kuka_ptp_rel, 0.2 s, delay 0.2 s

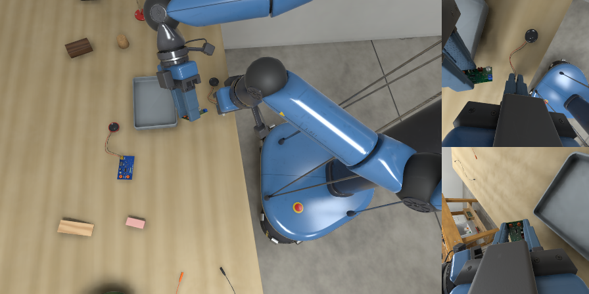R joints -7 33 46 43 -92 -43, 553 -1 61, -26 66 -71, 63 -44 -64, 34. L joints -32 5 94 1 -78 -37, 468 -34 38, 28 -20 -94, -90 -38 -19, 5. Torso joints 733. Camera 502 280 650, -5 -32 -95, -100 -4 7

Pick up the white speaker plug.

R: PTP_REL {A1 -0.10, A2 -2.91, A3 3.46, A4 0.04, A5 -0.34, A6 0.46}
R: GRIP(24.0)
L: PTP_REL {A1 0.01, A2 -3.73, A3 -0.91, A4 0.67, A5 15.06, A6 2.77}
L: GRIP(0.0)
